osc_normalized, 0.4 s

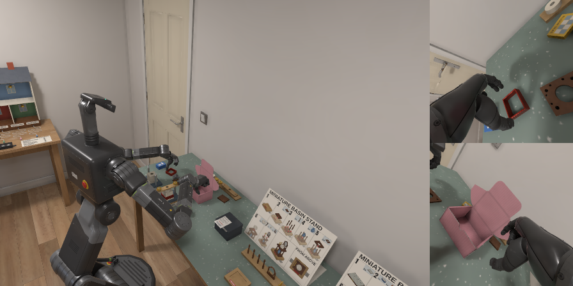R 477 -298 151, 35 -6 -94, 93 16 33, 41, tips 15 8 124, 15 85 126, 6 43 74, -10 40 66, -22 39 60. L 605 105 60, -1 24 -97, -100 -6 -1, 75, tips 15 -2 124, 24 -91 125, 7 -91 125, -10 -41 66, -21 -39 59. Base. Camera -549 -1102 1167, 72 52 -47, 62 -78 8

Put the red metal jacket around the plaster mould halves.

[0.000, 0.000, 0.000, 0.000, 0.000, 0.000, 0.16, 0.000, 0.000, 0.000, 0.000, 0.000, 0.000, 0.000, 0.000, 0.000, 0.000, 0.000, 0.000, 0.000, 0.000, 0.000, -0.010, 0.001, -0.154, -0.008, 0.012, 0.014, -0.55, 0.000, 0.000, 0.000, 0.000, 0.000, 0.000, 0.000, 0.000, 0.000, 0.000, 0.000, 0.000, 0.000, 0.000, 0.000, 0.000, 0.000, 0.000]
